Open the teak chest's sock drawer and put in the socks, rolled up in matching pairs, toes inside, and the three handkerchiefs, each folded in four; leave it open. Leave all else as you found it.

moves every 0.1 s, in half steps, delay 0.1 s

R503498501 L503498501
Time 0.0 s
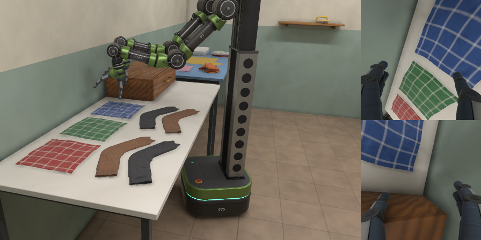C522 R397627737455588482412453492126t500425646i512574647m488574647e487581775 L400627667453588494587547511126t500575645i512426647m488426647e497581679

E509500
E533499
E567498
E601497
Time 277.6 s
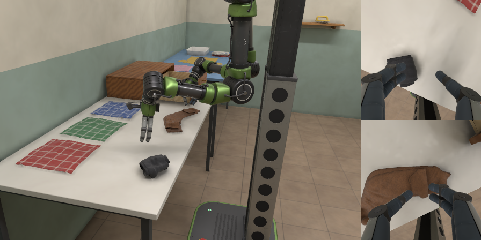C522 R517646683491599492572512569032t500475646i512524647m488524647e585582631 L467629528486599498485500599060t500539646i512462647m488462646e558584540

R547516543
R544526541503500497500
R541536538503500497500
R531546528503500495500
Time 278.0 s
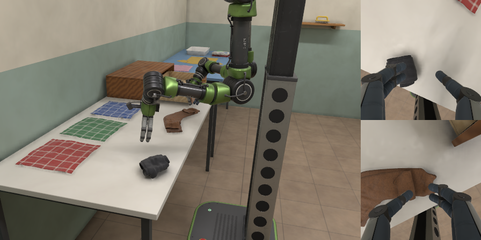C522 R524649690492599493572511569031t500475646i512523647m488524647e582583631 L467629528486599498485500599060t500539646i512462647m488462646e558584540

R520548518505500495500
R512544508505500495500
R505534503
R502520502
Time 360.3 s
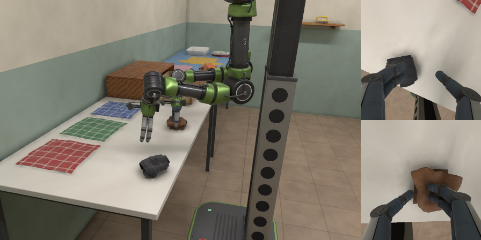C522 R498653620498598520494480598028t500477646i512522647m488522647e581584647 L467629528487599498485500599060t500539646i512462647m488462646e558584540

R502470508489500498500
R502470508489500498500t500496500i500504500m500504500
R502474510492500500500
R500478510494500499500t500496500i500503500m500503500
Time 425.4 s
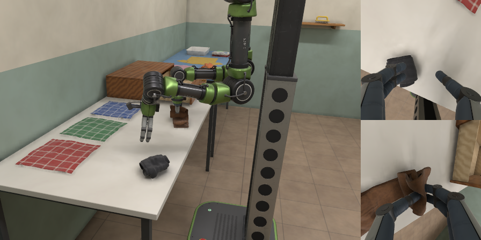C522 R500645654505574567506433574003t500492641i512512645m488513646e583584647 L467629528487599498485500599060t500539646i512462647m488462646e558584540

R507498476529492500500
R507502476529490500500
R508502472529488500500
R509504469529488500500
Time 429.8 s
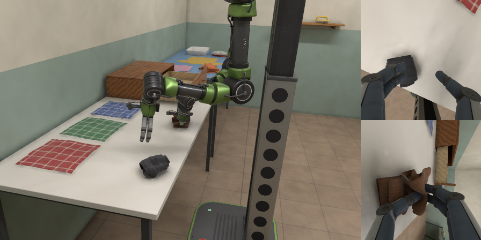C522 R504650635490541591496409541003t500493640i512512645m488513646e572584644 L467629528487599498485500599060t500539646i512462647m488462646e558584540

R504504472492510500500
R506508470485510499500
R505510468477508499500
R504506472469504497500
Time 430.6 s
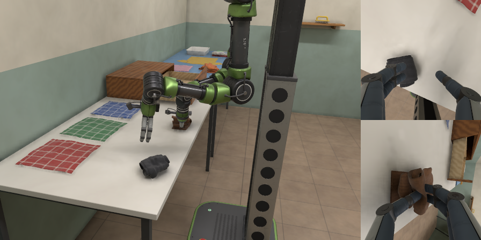C522 R504652627497561579497421561003t500493641i512512645m488513646e572584644 L467629528486599498485500599060t500539646i512462647m488462646e558584540

R502498502475500499500t500512495i500486494m500485494
R502498502475500499500t500499501i500497498m500496498
R502498500471500498500t500490504i500505501m500504500
R502498498467500499500t500487504i500508501m500507501
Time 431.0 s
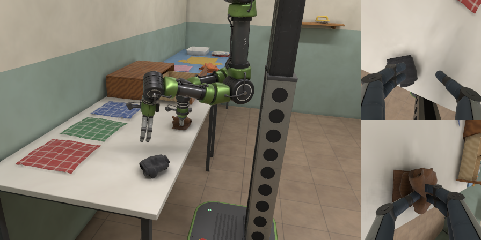C522 R504652627497572569497431572005t500490642i512513645m488513646e577584647 L467629528487599498485500599060t500539646i512462647m488462646e558584540

R502498498463500498500t500487503i500509501m500508501
R502498498463500498500i500506501
R502500500461500499500t500497500
R502500500459500499500t500499500
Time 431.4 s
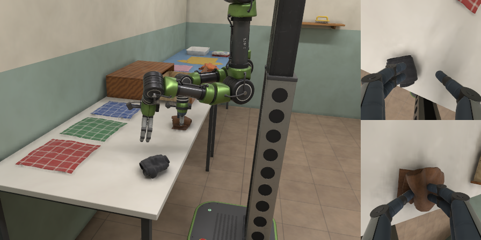C522 R504652626498585552496448585027t500477646i512521646m488521647e581584649 L467629528487599498485500599060t500539646i512462647m488462646e558584540

R504500499459500499500m500501500
R502498500461500499500
R502498500471500500500
hold
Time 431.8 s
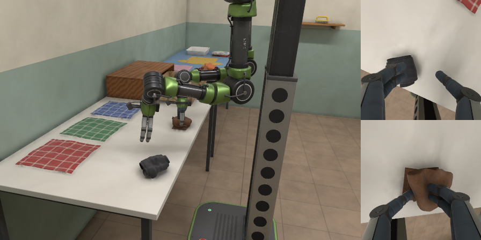C522 R505652626499595531496469595027t500477645i512521647m488522647e586583649 L467629528487599498485500599060t500539646i512462647m488462646e558584540

hold
hold
hold
R503488505494500499500t500498500i500503500m500502500
R502478510487500499500t500496500i500505500m500504500
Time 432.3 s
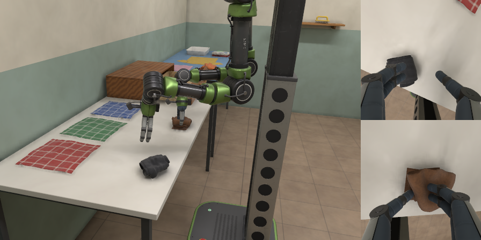C522 R504652625498596527496473596028t500477645i512521647m488522647e587583649 L467629528487599498485500599060t500539646i512462647m488462646e558584540

R503468514481500498500t500495500i500505500m500505500
R501466514479500499500
R501470514484500500500t500496500i500505500m500505500
R501476514488500501500t500497500
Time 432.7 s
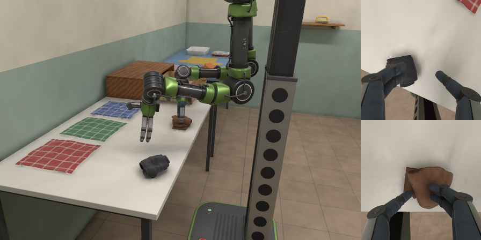C522 R505648627499598518496482598036t500473645i512526647m488526647e589583648 L467629528487599498485500599060t500539646i512462647m488462646e558584540

R501482514492500500500t500495500i500505500m500505500
R501484514494500499500
R501484514494500499500t500494500i500505500m500505500
R501484514494500499500t500497500
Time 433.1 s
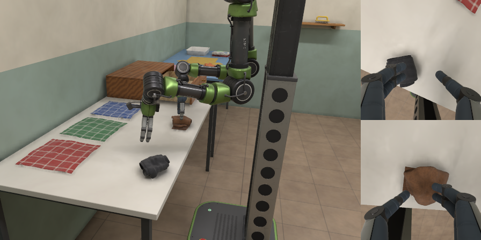C522 R504645629499599512496488599046t500468645i512531647m488531647e590583646 L467629528487599498485500599060t500539646i512462647m488462646e558584540

R501484514494500499500t500494500i500506500m500506500
R501484514494500499500t500497500i500504500m500504500
R499482515494500499500t500494500i500506500m500506500
R501482514494500499500t500497500i500504500m500504500
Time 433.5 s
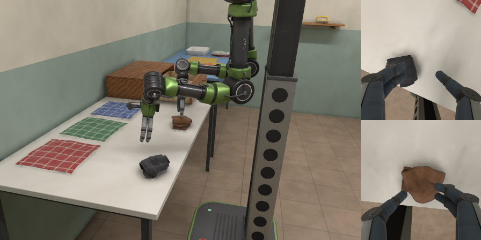C522 R504642631500600508496492600056t500463645i512536647m488536647e590583645 L467629528487599498485500599060t500539646i512462647m488462646e558584540

R501484514494500501500t500494500i500506500m500506500
R501486514496500501500
R502490510496500501500
hold
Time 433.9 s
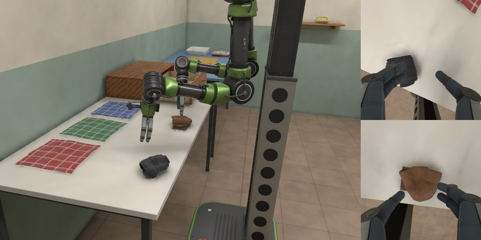C522 R504639634499600505496495600067t500458646i512541647m488541647e590583644 L467629528487599498485500599060t500539646i512462647m488462646e558584540

hold
hold
R502500500500502500500t500497500i500503500m500503500 L507502494500494498500t500503500i500497500m500497500
Rt500496500i500504500m500504500 L512506489502490498500t500504500i500496500m500496500
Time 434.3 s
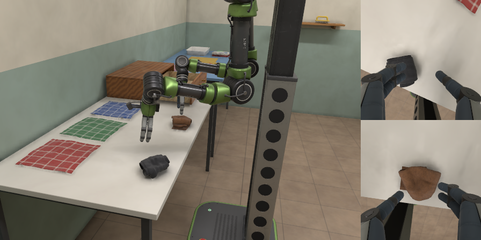C522 R504639634500600503496497600069t500456645i512543647m488543647e590583644 L467629528487599498485500599060t500539646i512462647m488462646e558584540

R502500502500504500500t500495500i500505500m500505500 L515510484501486496500t500505500i500495500m500495500
R502500502498504500500 L516510482501484496500
R504500501498504500500t500495500i500505500m500505500 L516510482501484496500t500504500i500496500m500495500
R504502499498504500500 L516510482501484496500t500504500i500496500
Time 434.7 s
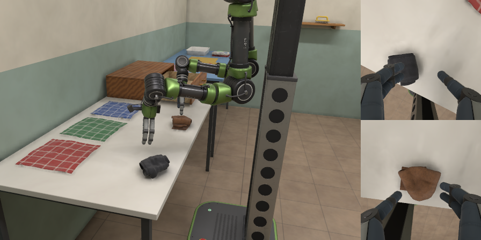C522 R504639634500600503497497600078t500452646i512547647m488547647e590583644 L468631526489599498479499598068t500543646i512458647m488458646e559583541

R504502499500504500500t500495500i500505500m500505500 L516512482501484496500t500505500i500495500m500495500
R502502500500504500500t500496500i500504500m500504500 L516512482501484496500m500496500
R502502500498504500500t500495500i500505500m500505500 L516512482501484496500t500504500i500495500m500495500
R502502500498504500500t500496500i500505500m500504500 L517512484501484496500t500504500m500496500
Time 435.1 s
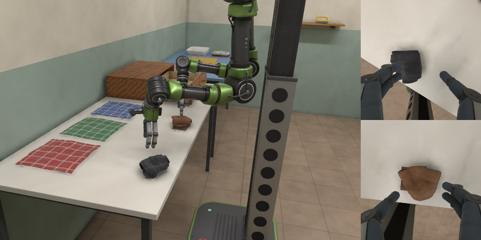C522 R504639634500600503500497600088t500447646i512552647m488552647e590583644 L471633523492600498470499595078t500548646i512453647m488453647e560583542

R502500500498504500500t500495500i500506500m500505500 L516510482501484496500t500505500i500495500m500495500
R504500501498504500500t500496500m500505500 L516510482501484496500t500504500i500496500m500496500
R504500501498504500500t500495500i500505500m500505500 L516510482501484496500t500505500i500495500m500495500
R504502501498504500500t500495500i500504500m500505500 L516512482501484496500t500504500i500495500m500495500
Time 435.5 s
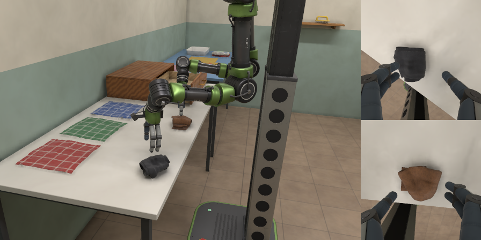C522 R504639634500600501502499600099t500442646i512558647m488557647e591582644 L473635520494600498461499592088t500553646i512449647m488448647e561583543

R502502500500504500500t500495500i500505500m500505500 L515514484501486496500t500504500
R502502500500504500500t500495500i500505500m500505500 L513516485501488496500t500505500i500495500m500495500
R502502500500504500500t500496500i500505500m500505500 L509520488502490498500
R504502499498504500500t500495500i500505500m500505500 L510524490502492498500t500505500i500495500m500495500
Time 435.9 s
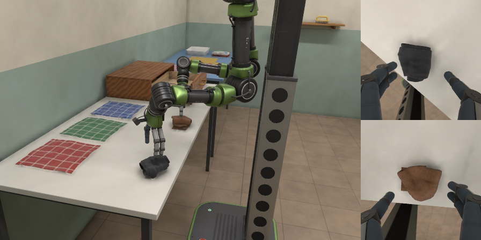C522 R505640634500600501504499600110t500436646i512563647m488563647e591582644 L476637517497600499453500588097t500558646i512444647m488444647e561583544

R504510499 L508526490502492498500
R502520500t500495500i500504500m500504500 L508526490502492498500t500504500i500495500m500496500
R502528500t500497500 L508526490502492498500m500497500
R500530502t500496500i500504500m500504500 L508528490502494498500t500504500i500496500m500496500
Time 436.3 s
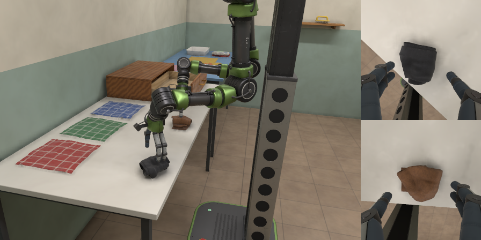C522 R505641634500600500506500600121t500430646i512568647m488568647e592582644 L477641515499600500449500586107t500562646i512439647m488439647e561583544

R502530502500500500500 L506528490500494498500i500498500
R502530502 L506528490500494498500i500499500
R502530500 L505530495
R502532500 L503530497
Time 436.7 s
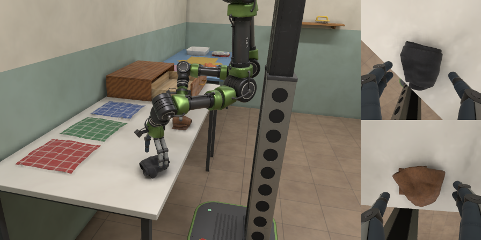C522 R505647634500600500506500600126t500426646i512572647m488572647e591582644 L478646514500600500446500584114t500566646i512435647m488435647e561583544

R502532500 L502532500
R502532500 L502532500
R500530500 L502534500
R502530500 L502534502
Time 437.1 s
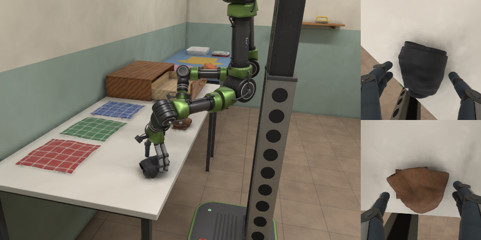C522 R505652634500600500506500600126t500426646i512572647m488572647e591583644 L478652513501600500445500583115t500566646i512435647m488435647e560583544

R502530500 L502534502
R502530500 L500530502
L502520500
R500510502 L502510500
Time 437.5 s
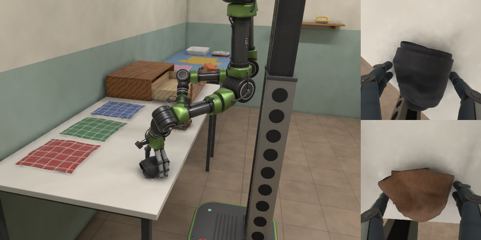C522 R505657634500600500506500600126t500426646i512572647m488572647e590583644 L478657513501600500445500583115t500566646i512435647m488435647e559583543

hold
hold
R502500500
hold
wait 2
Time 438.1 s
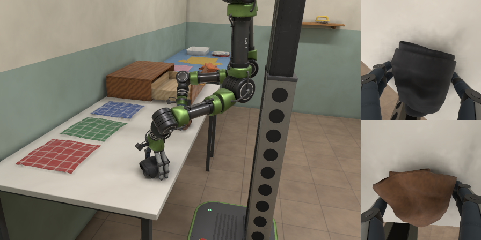C522 R505659634500600500506500600126t500426646i512572647m488572647e589583644 L478659513501600500445500583115t500566646i512435647m488435647e559583543

L501500504
hold
hold
L502498502
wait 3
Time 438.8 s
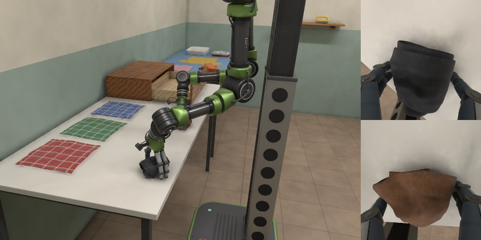C522 R505659634500600500506500600126t500426646i512572647m488572647e589583644 L478659514501600500445500583115t500566646i512435647m488435647e559583543

Rt500502501 Li500499500m500501500
Rt500505502i500497501m500497501 Lt500496501i500502500m500503501
Rt500501500i500499500m500499500 Lt500499500i500499500m500501500
Rt500503501i500497501m500497501 Lt500496501i500502501m500503501
Rt500502501 Li500502500
Rt500503501 Lt500501500i500499500m500499500
Rt500498499i500502499m500502499 Lt500498500i500501500m500501500
Rt500501500i500499500m500499500 Lm500501500
Li500502500m500502500
hold
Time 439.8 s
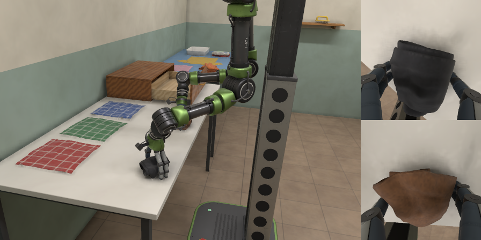C522 R505659634500600500506500600122t500431647i512570648m488569648e589583644 L478659514501600500445500583107t500561647i512437648m488438648e559583543

Rt500502500 Lt500502499i500498499m500498499
Ri500499500m500499500 Lt500498500i500501500m500501500
Lt500500499i500501499m500501499
Ri500499500m500499500 Li500501500m500501500
Rt500501500i500499500m500499500 Lt500497500i500502500m500503500
Lt500499500i500500499m500501500
Ri500499500m500499500 Lt500496500i500503500m500503500
Rt500501500 Lt500501500i500499500m500499500
Ri500499500m500499500 Lt500497500i500502500m500502500
Lt500501500i500502500m500501500
Lt500497500m500502500
Rt500501500 Lt500499500i500502500m500502500
Lm500501500
Ri500499500 Lt500496500i500504500m500503500
Rm500499500 Lt500499500i500501500m500501500
Lt500496500i500503500m500503500
Lt500500499i500501500m500500499
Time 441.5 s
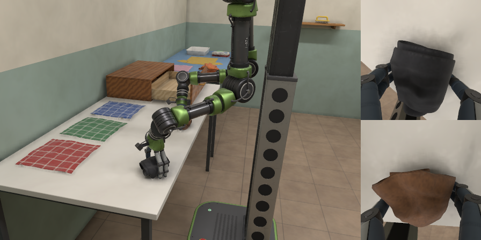C522 R505659634500600500506500600113t500435647i512565648m488565648e589583644 L478659514501600500445500583093t500554646i512444647m488445647e559583543

Lt500496500i500503500m500503500
Lt500501500m500501500
hold
Lt500499500m500501500
Lt500494500i500503500m500504500
Lt500498500m500503500
Lt500498500i500503500m500503500
Lt500499500i500503500m500503500
Lt500497500i500502500m500502500
Lt500495500i500503500m500503500
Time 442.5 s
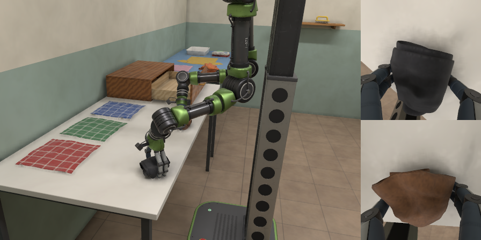C522 R505659634500600500506500600113t500435647i512565648m488565648e589583644 L478659514501600500445500583083t500550646i512450647m488450647e559583543

Lt500495500i500503500m500503500
Lt500495500i500504500m500504500
Lt500496500i500504500m500504500
Lt500496500i500504500m500504500
Lt500496500i500504500m500504500
Lt500496500i500504500m500504500
Lt500496499i500504500m500504500
Lt500496499i500504500m500504500
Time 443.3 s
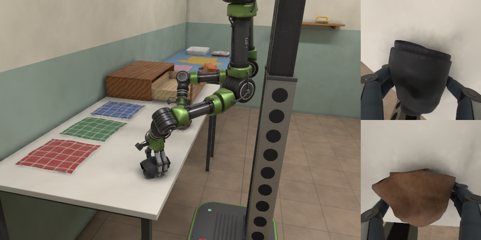C522 R505659634500600500506500600113t500435647i512565648m488565648e589583644 L478659514501600500445500583067t500541646i512457647m488458647e559583543

Lt500496500i500504500m500504500
Lt500496500i500505500m500505500
Lt500496500
Lt500496500i500504500m500504500
Lt500496500i500504500m500504500
Lt500496500i500504500m500504500
Lt500496500i500504500m500504500
Lt500496499i500504499m500504499
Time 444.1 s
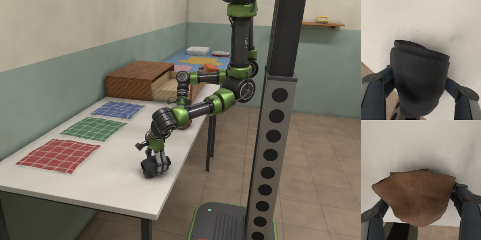C522 R505659634500600500506500600113t500435647i512565648m488565648e589583644 L478659514501600500445500583049t500532645i512466647m488467647e559583543

Lt500496499i500504499m500504499
Lt500496500i500504500m500504500
hold
Lt500499500
Lt500499500i500502500
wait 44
R502496500
Rt500504500i500497500m500497500
R502496500t500508501i500494501m500494501
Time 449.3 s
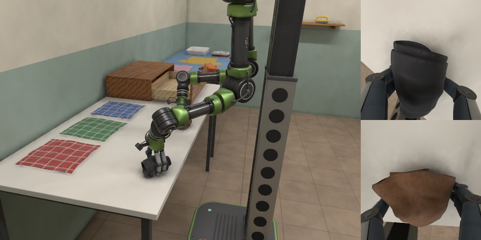C522 R505659634500600500506500600113t500435647i512565648m488565648e589583644 L478659514501600500445500583042t500529645i512470646m488470647e559583543

Rt500508501i500494501m500494501
Rt500508501i500494501m500494501
Ri500495500m500495500
Rt500504500i500496500
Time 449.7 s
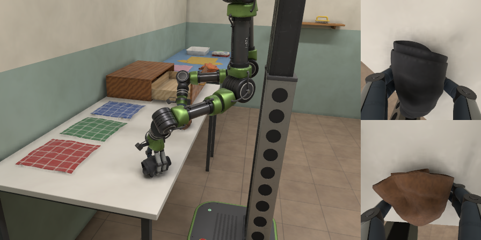C522 R505658634500600500506500600097t500444648i512559649m488558649e590583644 L478659514501600500445500583042t500529645i512470646m488470647e559583543

Rt500504500i500496500m500497500
Rt500504499i500497499m500497499
Rt500504499i500496499m500497499
Rt500504499i500496499m500496499
Rt500505499i500494499m500495499
Rt500506499i500494500m500494500
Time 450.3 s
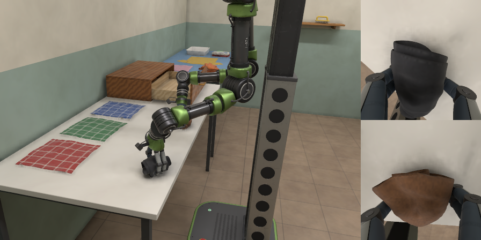C522 R505658634500600500506500600084t500451647i512552648m488551648e590583644 L478659514501600500445500583042t500529645i512470646m488470647e559583543

Rt500507498i500493499m500493499
Rt500509498i500491499m500491499
Rt500509499i500490499m500490499
Rt500508499i500491499m500491499
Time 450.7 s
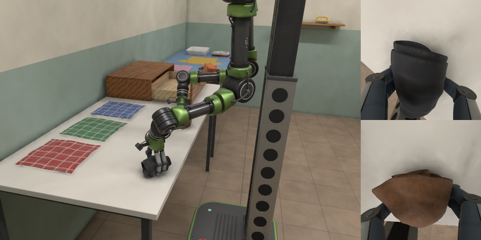C522 R505658634500600500506500600067t500459645i512543647m488543647e590583644 L478659514501600500445500583042t500529645i512470646m488470647e559583543

Ri500493500m500493500
Ri500495500m500495500
Rt500500501i500498500m500499500
Rt500496501i500503500m500503500
Rt500493501i500505500m500505500
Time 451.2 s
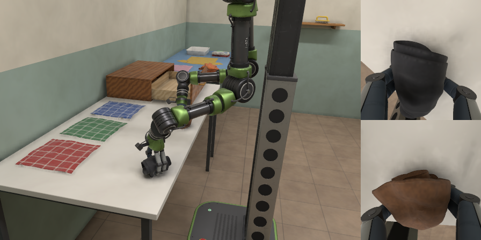C522 R505658634500600500506500600054t500465645i512536646m488535647e590583644 L478659514501600500445500583042t500529645i512470646m488470647e559583543

Rt500493500i500505500m500505500
Rt500496500
hold
hold
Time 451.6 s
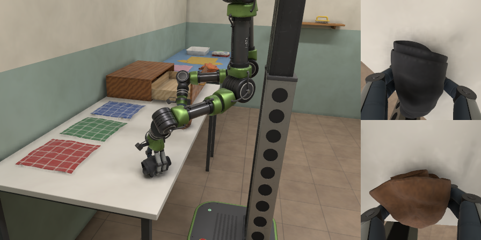C522 R505658634500600500506500600066t500458646i512541646m488541646e590583644 L478659514501600500445500583042t500529645i512470646m488470647e559583543

hold
Rt500505500i500496500m500496500
Rt500509499i500493500m500493500
Rt500512498i500490499m500490499
Rt500512498i500490499m500490499
Rt500510499i500491499m500491499
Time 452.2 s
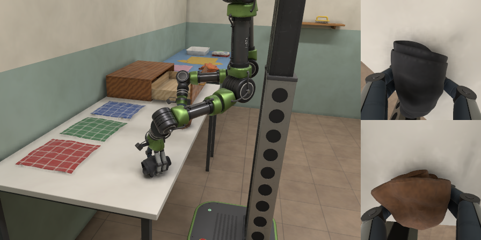C522 R505658634500600500506500600050t500467644i512534646m488534646e590583644 L478659514501600500445500583042t500529645i512470646m488470647e559583543

Ri500493500
Rt500503500m500495500
hold
hold
Rt500500501
